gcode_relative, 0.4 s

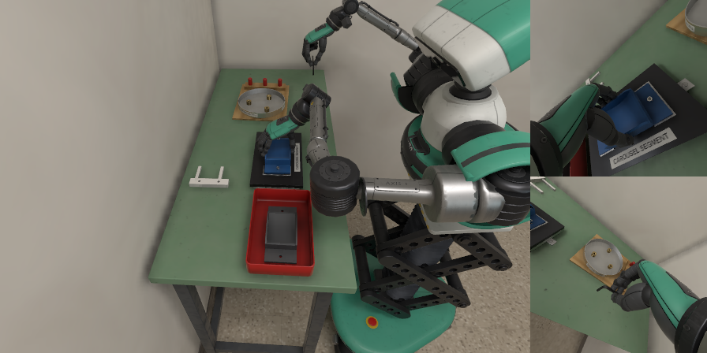R 354 -515 175, 1 0 -100, 100 0 1, 0, tips 15 39 124, 24 54 125, 7 53 125, -10 43 56, -22 41 51. L 471 -146 51, 0 4 -100, -100 1 0, 75, tips 15 -1 125, 21 -91 126, 4 -91 125, -12 -91 121, -27 -90 109. Base. Camera 448 622 695, 6 -70 -71, -100 -7 -2

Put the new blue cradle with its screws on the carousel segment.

T2 G91 G1 X1.5 Y1.4 Z-1.2 A0.0 B0.3 C0.2 S60.5
T2 M100 (thumb) 0.4 -1.2 -0.3
T2 M100 (little) 0.0 -2.2 -0.8
